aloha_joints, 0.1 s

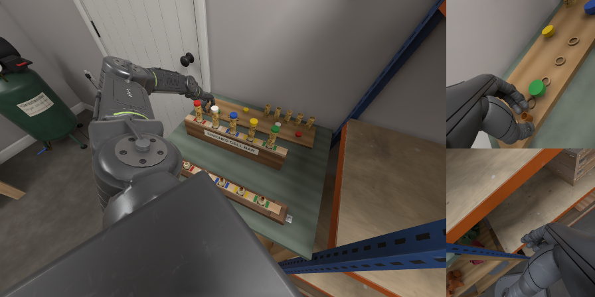R joints 111 126 -132 125 -76 57 -140, 263 -329 105, -14 87 -48, 76 -21 -62, 81, tips 13 -10 103, 18 89 104, 3 90 105, -11 90 102, -24 88 86. L joints 67 84 -103 64 129 -22 -33, 437 645 32, 0 0 -100, -98 -17 0, 20, tips 12 -23 104, 20 -56 105, 5 -56 105, -8 -34 55, -18 -33 50. Torso joints 791. Base. Head 53 53. Camera 95 60 593, 36 49 -80, 80 -60 0
[1.168, 1.463, -1.799, 1.113, 2.249, -0.389, -0.583, 0.25, 0.012, -0.023, 0.104, 0.020, -0.056, 0.105, 0.005, -0.056, 0.105, -0.008, -0.034, 0.055, -0.018, -0.033, 0.050, 1.933, 2.208, -2.295, 2.188, -1.322, 0.990, -2.451, 1.00, 0.013, -0.010, 0.103, 0.018, 0.089, 0.104, 0.003, 0.090, 0.105, -0.011, 0.090, 0.102, -0.024, 0.088, 0.086, 0.791, 0.000, 0.000, 0.000, 0.932, 0.920]

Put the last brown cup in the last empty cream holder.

[1.169, 1.464, -1.799, 1.113, 2.247, -0.390, -0.581, 0.16, 0.012, -0.028, 0.104, 0.020, -0.051, 0.105, 0.005, -0.050, 0.105, -0.008, -0.034, 0.054, -0.017, -0.033, 0.050, 1.933, 2.208, -2.295, 2.188, -1.322, 0.990, -2.451, 1.00, 0.013, -0.010, 0.103, 0.018, 0.089, 0.104, 0.003, 0.090, 0.105, -0.011, 0.090, 0.102, -0.024, 0.088, 0.086, 0.791, 0.000, 0.000, 0.000, 0.932, 0.920]
